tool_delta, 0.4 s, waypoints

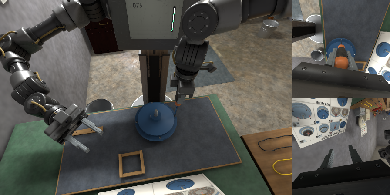R -169 398 143, 86 6 -51, 51 0 86, 46. L 112 458 328, 0 100 1, -2 1 -100, 29. Base. Camera 672, -3 81 58, 100 4 0

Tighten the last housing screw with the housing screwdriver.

R500500500 L501500505500501547471 B500500500
